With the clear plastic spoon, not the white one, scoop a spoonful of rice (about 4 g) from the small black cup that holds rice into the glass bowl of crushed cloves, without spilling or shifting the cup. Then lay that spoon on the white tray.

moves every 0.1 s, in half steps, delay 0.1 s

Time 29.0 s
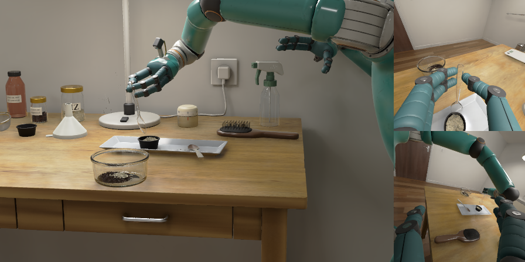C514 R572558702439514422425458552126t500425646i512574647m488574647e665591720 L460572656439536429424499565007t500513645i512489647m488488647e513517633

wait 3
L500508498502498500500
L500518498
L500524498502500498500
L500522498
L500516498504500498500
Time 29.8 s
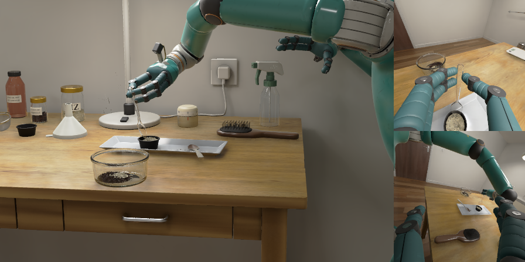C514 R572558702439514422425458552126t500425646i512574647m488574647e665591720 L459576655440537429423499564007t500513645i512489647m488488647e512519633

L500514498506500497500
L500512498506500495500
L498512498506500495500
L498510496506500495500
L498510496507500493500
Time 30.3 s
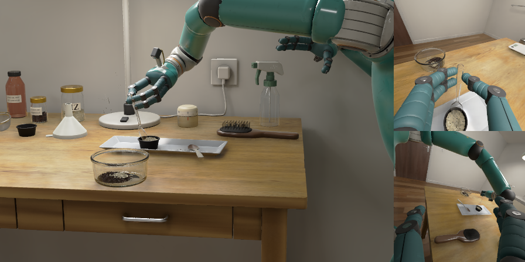C514 R572558702439514422425458552126t500425646i512574647m488574647e665591720 L459580655441543431423498564007t500513645i512489647m488488647e512520632

L496508496507500493500
L495508494507500493500
L495508494507500493500
L493508495509500491500
L495508494509500491500
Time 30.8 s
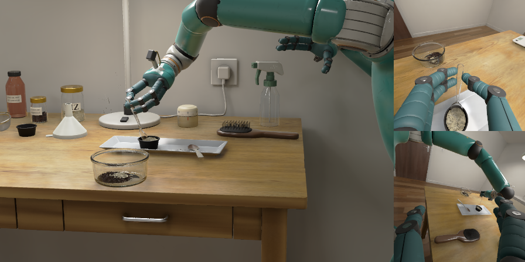C514 R572558702439514422425458552126t500425646i512574647m488574647e665591720 L458582654445551434423499564007t500513645i512489647m488488647e510519628

L495510494509500493500
L495510494509500493500
L495508494509500491500
L495508494509500491500
L495508494509500493500
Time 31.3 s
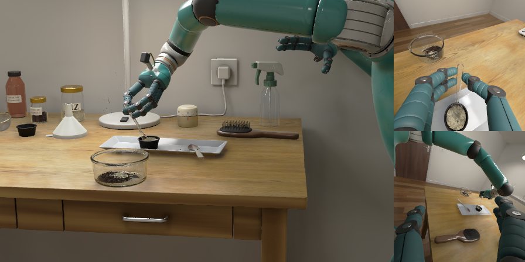C514 R572558702439514422425458552126t500425646i512574647m488574647e665591720 L457585652449561439423499564007t500513645i512489647m488488647e508519624

L495510494509500491500
L493510495509500491500
L493508495509500491500
L497508494509500491500
L497510494511500491500
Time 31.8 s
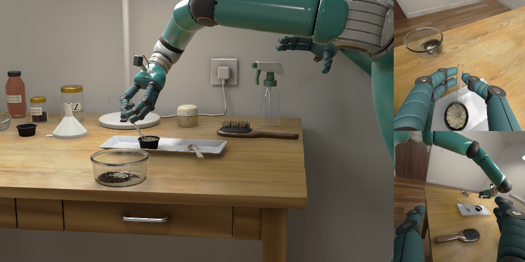C514 R572558702439514422425458552126t500425646i512574647m488574647e665591720 L456588651455570445423500564007t500513645i512489647m488488647e507518619

L497510494511498493500
L497508494511496493500
L497508494509496491500
L497510494511496491500
L497510494511498491500
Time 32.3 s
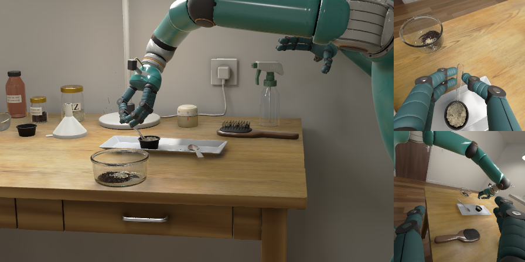C514 R572558702439514422425458552126t500425646i512574647m488574647e665591720 L455590650462579451421501562007t500513645i512489647m488489647e506518614

L497508492511496489500
L497508492513494489500
L497508488513494491500e498492482
L497506488511494493500e498494482
L499504490511492493500e498498482
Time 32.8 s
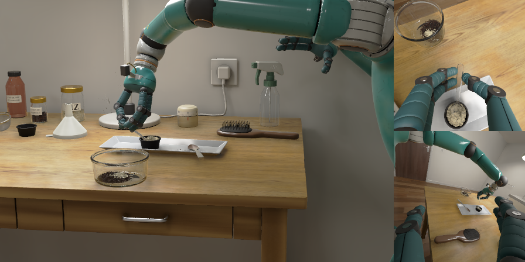C514 R572558702438514422425458552126t500425646i512574647m488574647e665591720 L455593647472587459419501558007t500513645i512489647m488489647e505518610

L501508490511492491500
L499504490511492491500
L501506488511492493500
L501506490511490493500
L503506490511490493500
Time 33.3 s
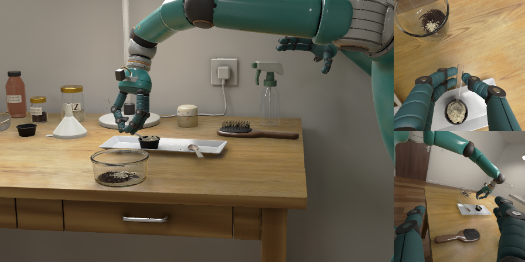C514 R572558702439514422425458552126t500425646i512574647m488574647e665591720 L455595645482593467414502552007t500513645i512489647m488489647e504518604

L501506490512492495500
L503506492512492495500
L505508491511490493500
L505508489511490493500
L505508489513488493500
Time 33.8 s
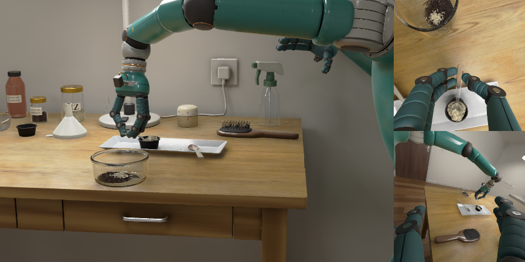C514 R572558702439514422425458552126t500425646i512574647m488574647e665591720 L456597642491597476410502544007t500513645i512489647m488489647e504518599

L505508487515488492500
L507508487517488492500
L507508489517488492500
L509510489517488494500
L509508491517488494500
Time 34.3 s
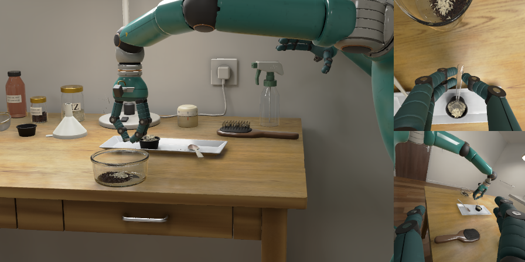C514 R572558702439514422425458552126t500425646i512574647m488574647e665591720 L458599640500600490406503534007t500513645i512489647m488488647e504519591

L509504491517488494500
L507504493516488494500
L504502496510492497500
Lt500490496i500509496m500509496
hold
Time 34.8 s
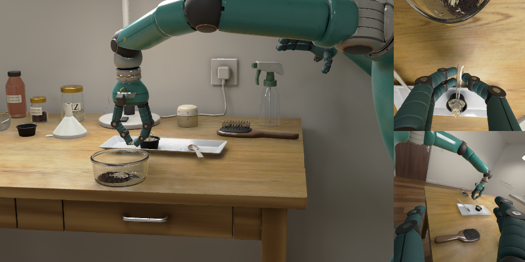C514 R572558702439514422425458552126t500425646i512574647m488574647e665591720 L460600638504600503403503525007t500513645i512489647m488488647e505518584

hold
hold
hold
hold
hold
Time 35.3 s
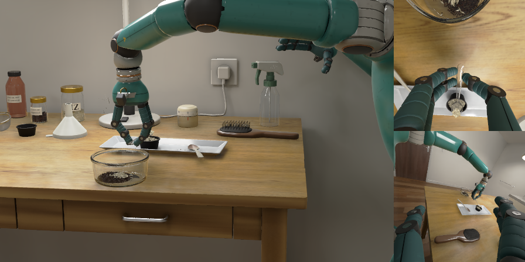C514 R572558702439514422425458552126t500425646i512574647m488574647e665591720 L460600638504600503403503525007t500513645i512489646m488489647e505518583

L501496490
L500492480502498500500
L496484466504496498500
L497480456504496498500
L496476444504494500500
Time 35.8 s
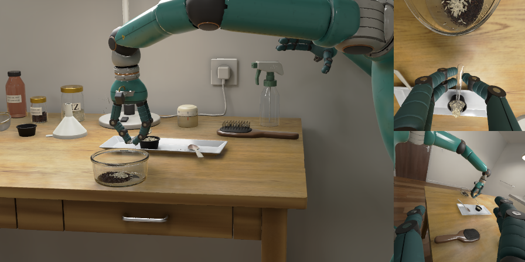C514 R572558702439514422425458552126t500425646i512574647m488574647e665591720 L459597633505600505403504523007t500513645i512489646m488489647e505517580

L496472438504492500500
L495474432502492500500
L495480428502492498500
L494486424502490498500
L494490422500490500500
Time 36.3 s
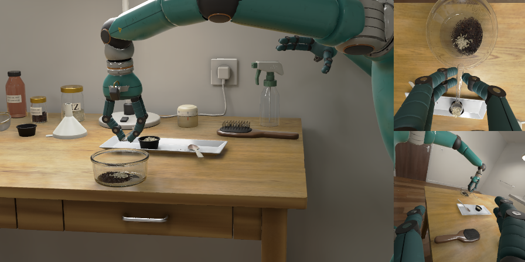C514 R572558702439514422425458552126t500425646i512574647m488574647e665591720 L458591615505600508401504516007t500513645i512489646m488489647e510512567

L496496420500490500500
L496498418500490500500
L493498416498490500500
L494498420498490500500
L494500424498490500500
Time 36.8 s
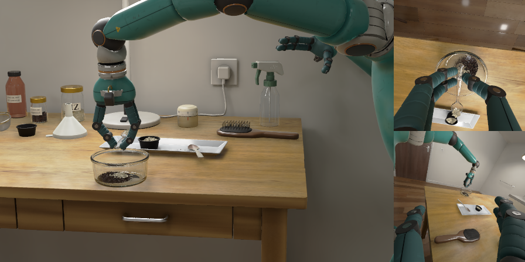C514 R572558702439514422425458552126t500425646i512574647m488574647e665591720 L456590592504600508400504507007t500513645i512489646m488489647e516508557

L495500428500492500500
L496500438500492500500
L497498450498494500500
L498500464498496500500
L498500476500496500500
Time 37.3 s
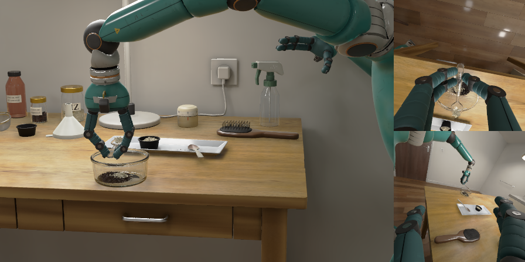C514 R572558702439514422425458552126t500425646i512574647m488574647e665591720 L455590575504600507400504499007t500513645i512489646m488489647e520506552

L499500490
hold
L500500500
hold
L498498500498502500500
L494494503490508501500
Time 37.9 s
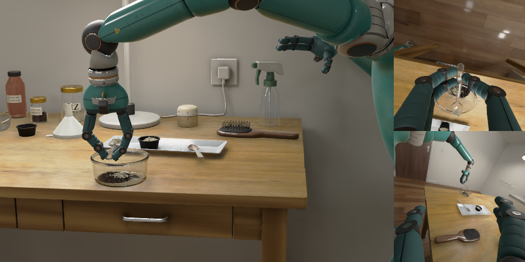C514 R572558702439514422425458552126t500425646i512574647m488574647e665591720 L454590573503600508400504498007t500513645i512489646m488489647e520505552

L488490505480512502500
L483486508472516503500
L481484510470518505500
L481484512470520505500
L483484514470520503500i500508497
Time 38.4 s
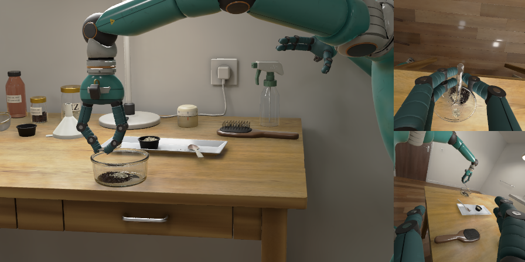C514 R572558702439514422425458552126t500425646i512574647m488574647e665591720 L450586574500599486401501512007t500513645i512489646m488489647e517507555

L484486518468520505500
L484488520469520507500
L486486520471520509500
L488484519473520511500
L490484521473520511500
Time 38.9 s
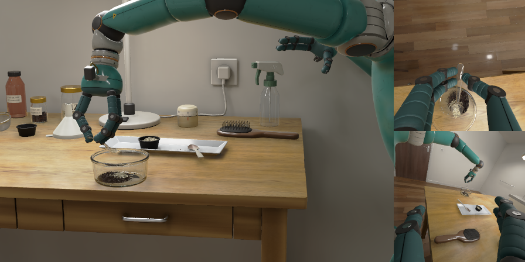C514 R572558702439514422425458552126t500425646i512574647m488574647e665591720 L445582579486589458405500532007t500513645i512489647m488489647e513510562

L492486523471520511500
L495488527471520511500
L497490526473520513500
L501486526473518515500e494500517
L507484527474518519500e493500515
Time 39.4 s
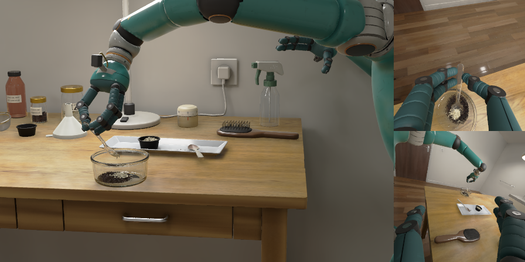C514 R572558702439514422425458552126t500425646i512574647m488574647e665591720 L444578585468575442412500548007t500513645i512489647m488489647e511512566

L509484529474516521500e494500517
L513488525474514521500e492506517
L513488527474514521500
L515490525474514521500
L515492529474514521500
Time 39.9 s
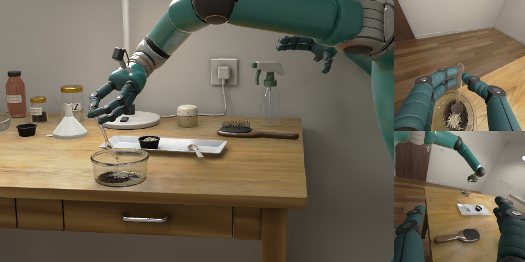C514 R572558702439514422425458552126t500425646i512574647m488574647e665591720 L446573592446550433421496561007t500513645i512489647m488489647e509513570

L517494528474514519500
L517498524476512519500
L514498519482510516500
L509500511489506509500
L502500504
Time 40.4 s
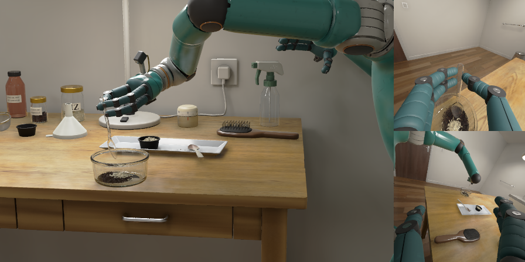C514 R572558702439514422425458552126t500425646i512574647m488574647e665591720 L450571599431526432429497571007t500513645i512489647m488489647e506517576

hold
hold
hold
hold
L498484496502500498500
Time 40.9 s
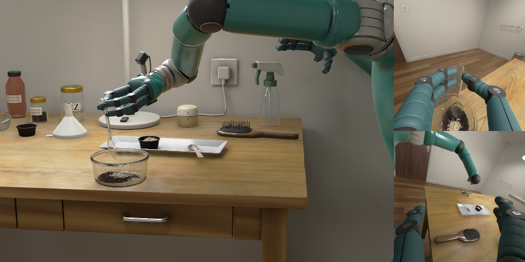C514 R572558702439514422425458552126t500425646i512574647m488574647e665591720 L450571599431525432430497571007t500513645i512489647m488489647e506518577

L496466498504500496500
L497452512507500493500
L499450530507498491500
L504470558505496493500
L511494583504496496500e483506570
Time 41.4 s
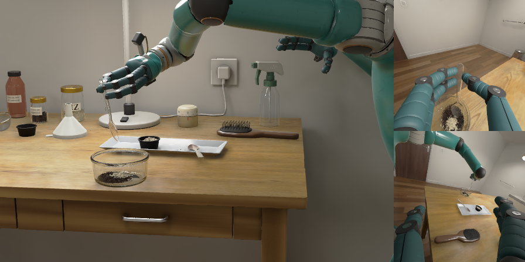C514 R572558701439514422425458552126t500425646i512574647m488574647e665591720 L450561603433532433429498570007t500513645i512489647m488489647e507514575

Re498500500 L514504593504496496500e485494588
L516502593504496498500e492488597
L516504595504496498500e498490597
L516508593504496498500e502496594
L516518593504496498500e508500598
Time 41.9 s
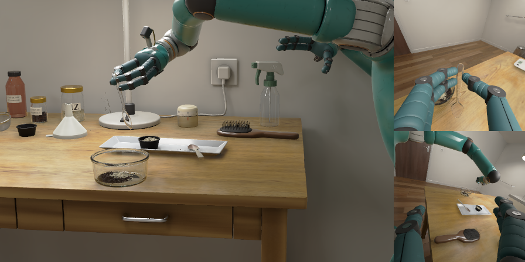C514 R572558702438514422425458552126t500425646i512574647m488574647e665591720 L454562628437536431426498567007t500513645i512489647m488489647e504513598

L515526591502498498500e516498599
L515528583502498498500e522498598
L513528571e523508586
L510526553500498500500e521514564
L508522537
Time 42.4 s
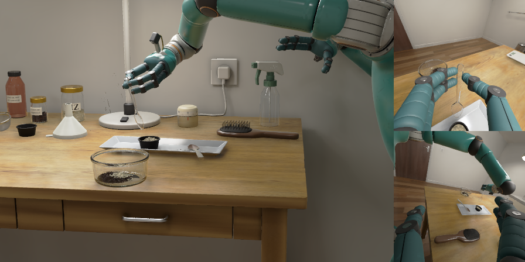C514 R572558702439514422425458552126t500425646i512574647m488574647e665591720 L459570651440538430424498565007t500513645i512489647m488489647e511515628

L504514524
L503506514
L501504506
L500502502
hold
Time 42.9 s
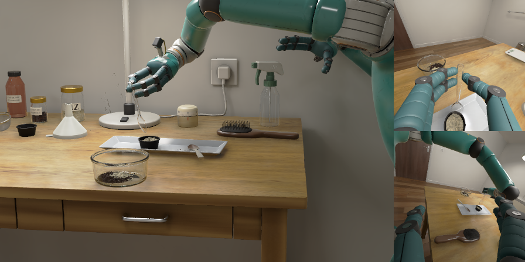C514 R572558702439514422425458552126t500425646i512574647m488574647e665591720 L460572655440538430424498565007t500513645i512489647m488489647e512517632

hold
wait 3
L500508498
L500518498498498500500
L500522500
L502522500
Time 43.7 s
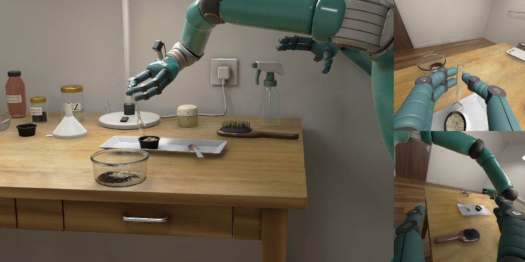C514 R572558702439514422425458552126t500425646i512574647m488574647e665591720 L460575655440537429423499564007t500513645i512489647m488489647e512518632

L502518498500500498500
L500516498502500496500
L498512498504500496500
L498510498506500495500
L498510496506500495500
